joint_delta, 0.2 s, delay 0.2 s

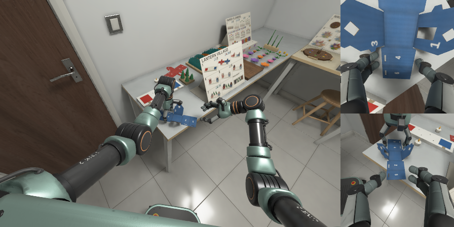R joints 28 8 82 57 -91 13, 603 -112 102, 21 76 -61, 98 -15 14, 49, tips 0 -34 146, 12 33 146, -12 33 147. L joints 50 -15 43 -10 -94 4, 640 91 17, 0 0 -100, -99 12 0, 80, tips 0 49 145, 12 -48 147, -12 -48 147. Torso joints 688. Base. Camera 131 9 645, 64 8 -77, 13 -99 0

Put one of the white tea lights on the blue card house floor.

R499500502500499501501t500500500i500500500m500500500 L501497535498465496505t500502500i500497500m500497500 B500500500
